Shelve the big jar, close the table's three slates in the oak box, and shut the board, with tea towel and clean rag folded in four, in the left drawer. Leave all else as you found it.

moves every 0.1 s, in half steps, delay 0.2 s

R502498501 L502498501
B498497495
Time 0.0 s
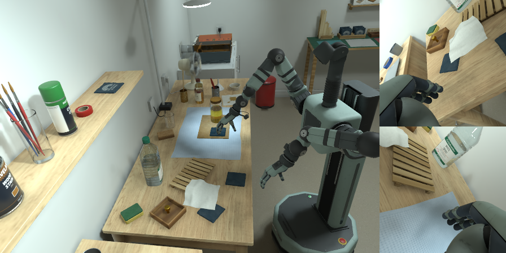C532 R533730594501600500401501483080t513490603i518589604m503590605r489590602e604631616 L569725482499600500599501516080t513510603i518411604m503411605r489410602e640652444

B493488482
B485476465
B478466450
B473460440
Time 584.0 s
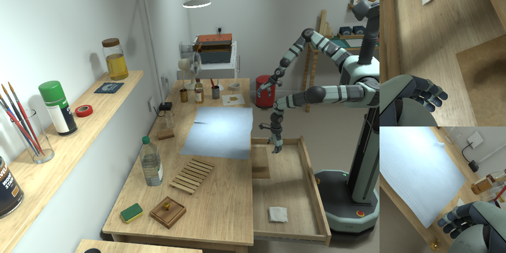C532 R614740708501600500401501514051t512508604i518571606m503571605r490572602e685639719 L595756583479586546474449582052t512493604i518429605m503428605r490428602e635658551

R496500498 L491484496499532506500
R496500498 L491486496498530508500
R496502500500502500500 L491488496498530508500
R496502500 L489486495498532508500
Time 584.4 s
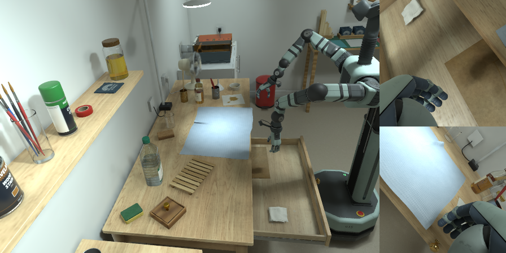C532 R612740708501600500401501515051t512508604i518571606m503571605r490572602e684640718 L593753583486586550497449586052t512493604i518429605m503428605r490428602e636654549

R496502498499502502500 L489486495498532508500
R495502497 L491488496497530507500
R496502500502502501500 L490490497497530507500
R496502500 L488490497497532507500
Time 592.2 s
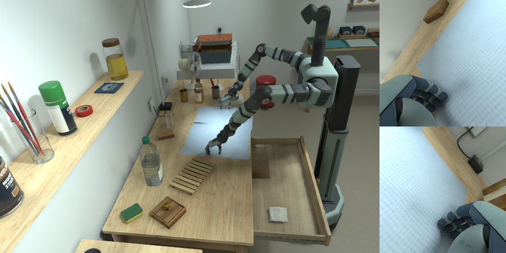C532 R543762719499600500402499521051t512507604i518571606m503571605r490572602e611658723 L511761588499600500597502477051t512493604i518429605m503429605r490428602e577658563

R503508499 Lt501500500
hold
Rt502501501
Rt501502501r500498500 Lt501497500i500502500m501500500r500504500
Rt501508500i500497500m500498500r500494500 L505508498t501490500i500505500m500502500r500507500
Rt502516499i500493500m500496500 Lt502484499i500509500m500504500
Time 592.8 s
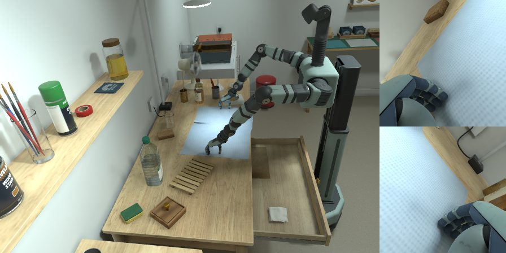C532 R543762719499600500402499521051t512507604i518571605m503571605r490572602e611658723 L511761588498600500597502477051t512493604i518429605m503429605r490428602e576659563

Rt502523496i500489499m500494499 Lt502484499m500505500r500505500
Rt503530493i500484497m500491498r500497500 L503510499t502481497i499510499m500507499r500504500
Rt502520495i500488498m500491499r500495500 Lt501490498m500506499r500505500
Rt501508498i500493499m500494500 L505508498t500495499i500505499m500504500
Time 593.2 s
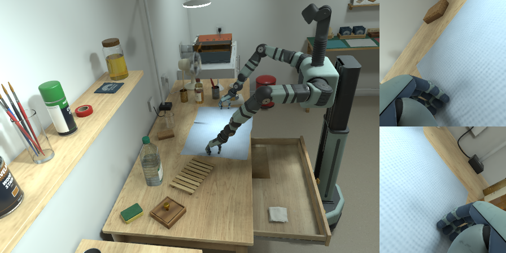C532 R543762719499600500402499521031t513522603i518564605m503566605r490566602e611658723 L511761588498600500597502477034t513481604i518436605m503433605r490435602e576659563

Rt499492503i500502501m500500501r500499500 Lt499505501i501500500m500500501r499500500
Rt499481505i500508502m500505502r500503500 Lt499512502i501496501m500498501r500496500
Rt499479505i500510502m500506502r500504500 L506508496t499513502i500494501m500497501r500495500
Ri500510501m500506501 Lt499512502i500494501m500497501
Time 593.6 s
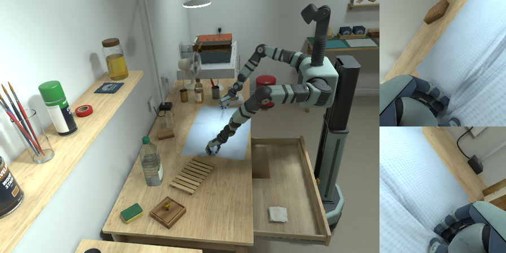C532 R543763719498600500402498521014t514532601i518556604m503560604r490563602e611658723 L511761588498600501597502477024t513475603i518440604m503437604r489438602e576659563

Rt499487501i500508500 Lt499511501m500497501
Rt499488501i500502500m500503500 Lt500510501i500497500
Rt499488500m500501500 Lt500510501i500498500
Rt500491501i500496500m500497500r500498500 Lt500503501i500502500m500501501r500502500
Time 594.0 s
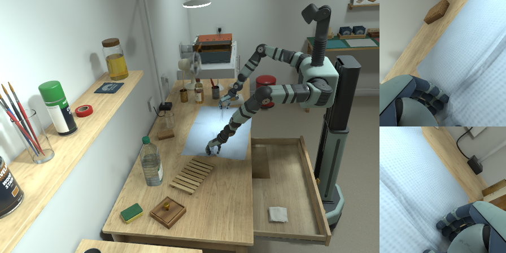C532 R543762719498600500402498521036t513518604i518567605m503566605r490566602e611658723 L511761588498600501597502477037t512484604i518434605m503435605r490434602e576659563

Rt500503500i500498500m500499500r500497500 Lt500496500m500501500r500503500
Rt501513499i500495500m500497500r500496500 Lt501487498i500507499m500503499r500505500
Rt502521496i500492499m500496499 L505510498t502480496i500509499m500505499
Rt503529492i500487497m500493498r500498500 Lt503473492i500513497m500507498r500504500
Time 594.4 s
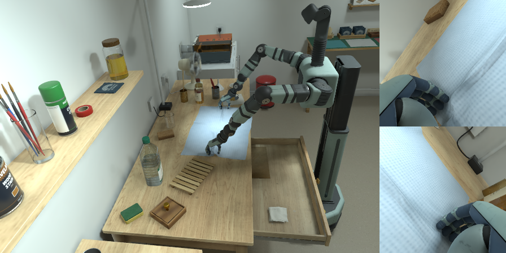C532 R543762719499600500402499521038t512514604i517565605m503565605r490564602e611658723 L511761588498600501597502477038t512486605i518435605m503435605r490436602e576658563

Rt502522493i500488497m500492498r500496500 L503508499t502481495m500507499r500504500
Rt501511497m500494499r500495500 Lt500491497i500508498m500506499r500505500
R507506499t499498502i500498500m500497501r500494500 L508506497t499502502i500503500m500503501r500505500
Rt499493503i500500501r500495500 Lt499506503i500501501r500505500
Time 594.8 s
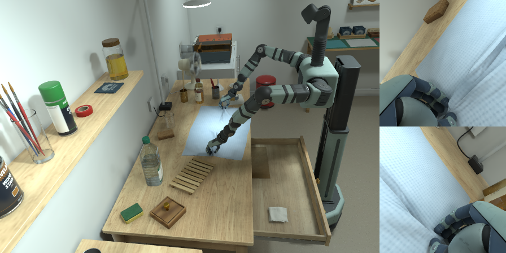C532 R543763719498600500402498521003t514540598i518554603m503557603r490560602e611658723 L510761588498600501597502477005t515462599i518446603m503443603r490441602e576659563

Rt499492504i500501501r500496500 L505508498t499507503i500499501r500504500
R504508500t499493503i500502501r500497500 Lt499507503m500500501r500503500
R504510500t500494502m500501501 L505510498i500498501r500502500
Ri500503501 Lt500504501
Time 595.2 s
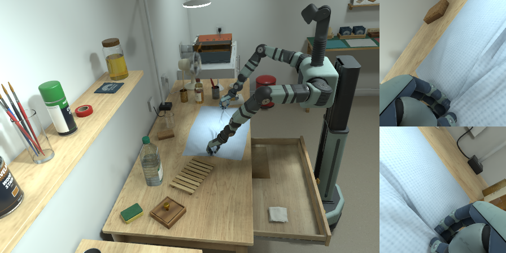C532 R543763719498600500402498521008t513534602i518553604m503556604r490554602e611658723 L511761588498600501597502477008t513467602i518448604m503445604r490447602e576659563

Rt500492502i500504501m500502501r500502500 Lt500507501i500497501m500498501r500498500
Rt499489502r500505500 Lt499510502i500495501m500497501r500495500
Rt499488502i500504501m500503501r500505500 Lt499510502r500494500
R506508501t499489503i500502502m500501502r500502500 Lt499507502i500496501m500499501r500497500
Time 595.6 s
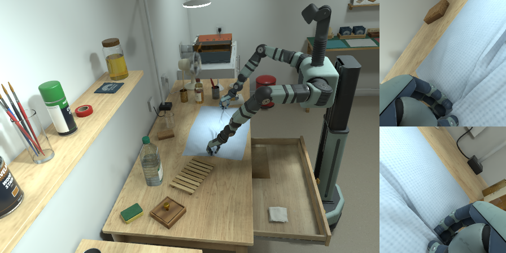C532 R543763719498600500402498521010t513532602i517554604m503556604r490554602e611659723 L511761588498600501597502477012t513471602i518447604m503445604r490447602e576659563

Rt499490503i500502502 Lt500507502i500497502m500499502
Rt500496502i500500501m500498501r500497500 Lt500503501i500500501m500501501r500502500
Rt500501500i500498500m500499500r500496500 L506510496t500498500m500500501r500505500
Rt501511497i500492498m500496499r500493500 Lt501487497i500506498m500503499r500505500
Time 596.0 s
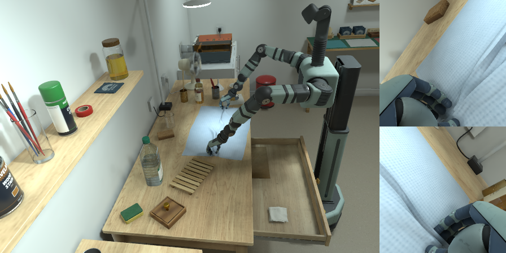C532 R543762719498600500402498521018t513526604i517556606m503556605r490557602e611658723 L511761588498600501597502477017t513474604i518445605m503444605r490443602e576659563

Rt502516495i500490497m500495498 Lt502480493i500510496m500505498
R504508500t502519493i500489496m500494498 Lt503477490i499513495m500507497r500502500
Rt501512495r500498500 Lt502484493m500505499r500502500
R507506499t502518490i499488495m500495498r500498500 Lt503479488i499515494m500507498
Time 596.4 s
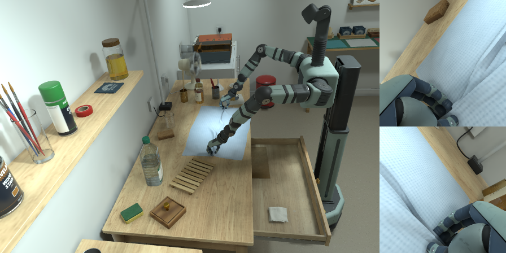C532 R543763719498600500402498521002t514536601i517549604m504552604r490551602e611658723 L510761588498600501597502477002t513464601i518449603m503447603r490448602e576659563

Rt503524485i499483493m500493497 Lt504477487i500516494m500507498r500502500
R505508498t504525485m500492497 Lt505476485i500518493m501508497r500502500
Ri500482492r500499500 Lm501508497r500502500
Rt504526484i499481492m501492497r500498500 L504510500t504475484i498519492m501509497r500502500
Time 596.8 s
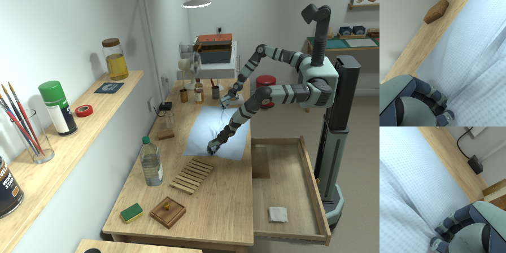C532 R543763719498600500402498521000t514538601i517549604m503550603r490549602e611658723 L511761588498600501597502477000t513461600i518449604m503450603r490450602e576659563

Rm501491497 Li497520492r500502500
R505510503r500498500 Lr500502500
Rt504527483i499479491r500498500 Lt503474484m500510496r500502500
R505510498m500490496 Lt503474483i496520491r500502500
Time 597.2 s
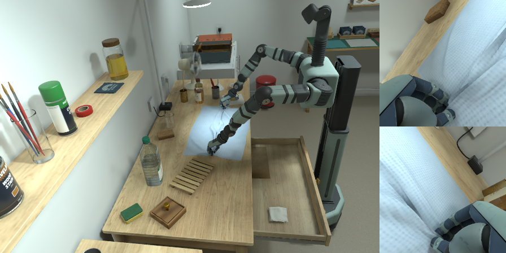C532 R543762719498600500402498521000t514538601i518549604m504549604r490547602e611658723 L511761588498600501597503477000t514461601i521450604m504450604r490452602e576659563

Lt504473483r500502500
R505510498t504527482r500499500 Li497521490m500511495
Ri497479490m501490495r500499500 Lt505474483
Rt505527483
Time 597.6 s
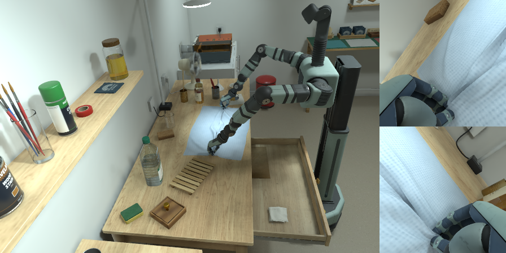C532 R543762720497600500402497521000t513539601i519548605m503548604r490545602e611658723 L511761589498600501597503477000t512460601i516449605m504451604r490454602e576659563

Rr500499500
hold
Rt505528482m500490495r500499500
R505504498 L504504495
R504492500 L504494495
R503474499i498478489m501489495r500499500 L504476497
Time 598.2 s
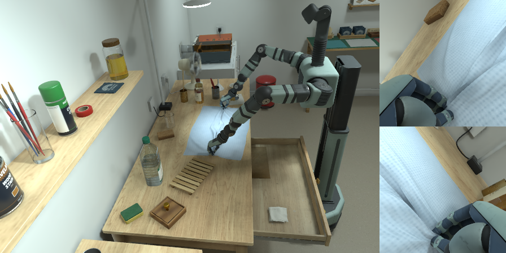C532 R543762719498600500402498521000t513539601i519549605m503548604r490544602e611658723 L511761589498600501597502477000t512460601i516449605m503451604r490455602e576659563

R500452500 L504454497
R502438501i498477489 L502442496500502500500t506474483i501522490
R502438501 L502442496
R498442499501498498500 L499444497
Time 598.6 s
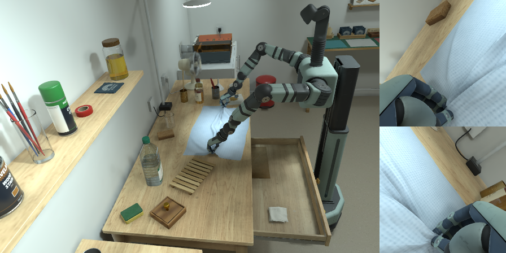C532 R543756720499600500402499521000t512540601i517549605m503548604r490543602e614651724 L511755588499600500597501477000t512460601i516449605m504452604r490455602e578651562

R491442500502498501500t506529481m501489495 L496444498500498500500r500501500
R489442499501500503500 L495446497499498502500
R490442497r500499500 L495444497501498503500i500523489
R492442498501500503500i499476488 L495444496501498503500
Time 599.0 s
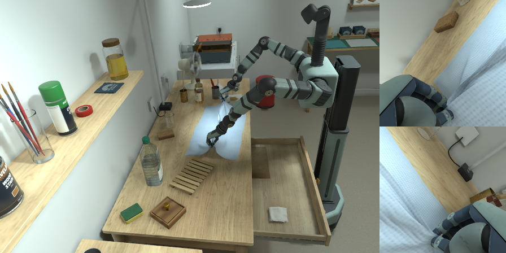C532 R541743720498600501402498520000t512539602i518549605m502547605r490543602e617643723 L510742588499600500597502477000t512460601i516449605m504451604r490455602e581643561

R490442497500500504500 L495444496501498503500
R490444497500500504500 L495446497500498504500
R489444499i499476488 L495444497500498504500t505473482
R487444500501500503500 L494446499501498503500
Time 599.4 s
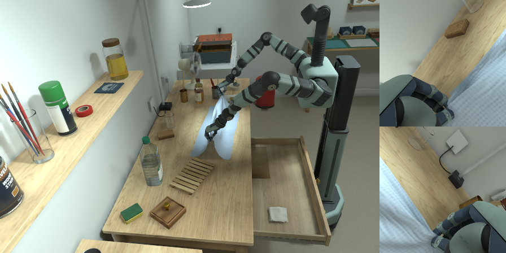C532 R538731719496600501402496520000t512539602i517549606m502547605r490542602e620636722 L508730587496600501597504478000t513460601i518450605m504451604r490456602e585636559

R480446499502500505500e504488495 L489446499501498503500
R476448499502498505500 L485446499502498505500m500511495
R472450502502498505500m502489494 L482448500501498507500
R472450502501500507500 L480448499501498507500
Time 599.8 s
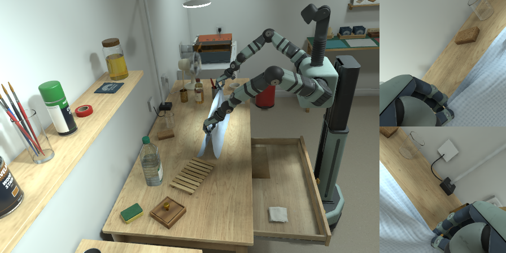C532 R534719719493600502402493519000t512539602i518548606m502547605r490542602e621632721 L506719587493600501598507479000t513460601i518449605m504451605r490456602e588630559

R473450500501500507500 L480448499
R475454501 L485454499500498504500
R482466500501498503500 L489464499500498504500
R491478500501498503500 L494476499501500503500
